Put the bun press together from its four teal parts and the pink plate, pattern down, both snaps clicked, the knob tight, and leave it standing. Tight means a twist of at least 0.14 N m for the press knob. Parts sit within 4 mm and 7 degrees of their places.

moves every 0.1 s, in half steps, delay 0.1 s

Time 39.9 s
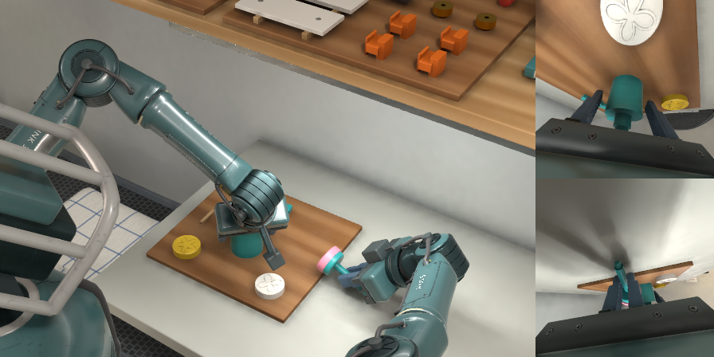C539 R527748489444567549435502424010e529690395 L487741511489583554402500481074e432662511

R494450511554454454500 L505454472455480483496
R489462520559446446500 L501466493447476479500
R482468530562446442500 L497474512446476482500
R476474535560448439500 L494484520453478488500
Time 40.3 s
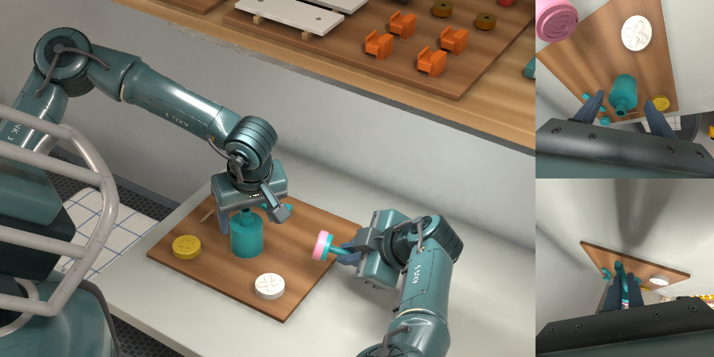C539 R525736492449564557474552419010e530688390 L488730506496597523406504466070e422661518

R477480536558450437500e501508497 L495490519466484491500
R479482536557450436500e501508506 L496494515481492495500
R477482536555450432500e501512506 L497496512490496498500
R474482535553452431500 L499500507
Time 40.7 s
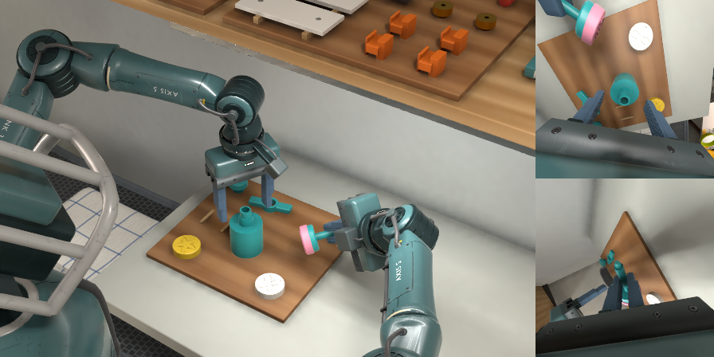C539 R520732499455560565526579445010e531690390 L486728510500600501410500456070e413666526

R474482535552454429500
R475486537551456427500
R477490536549456424500
R481506530547458423500
